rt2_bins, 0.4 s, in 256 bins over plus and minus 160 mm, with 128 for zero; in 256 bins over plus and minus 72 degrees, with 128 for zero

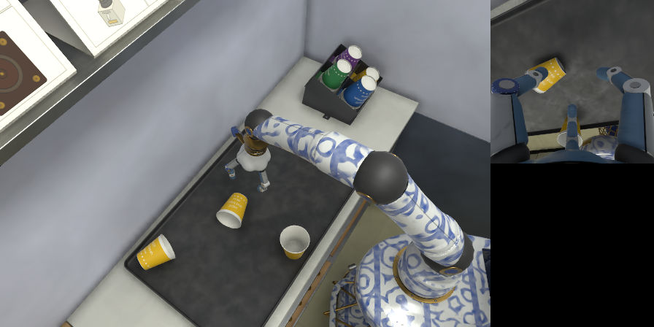R 556 -196 144, 17 -4 -99, -95 -27 -15, 84, tips 0 -50 147, 43 25 147, -43 25 146. Base. Camera 399 397 1111, 15 -54 -83, -98 -16 -7

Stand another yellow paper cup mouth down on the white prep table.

0 142 141 105 129 128 129 104 128 128 128 128 128 128 128 128 128 128 128 128
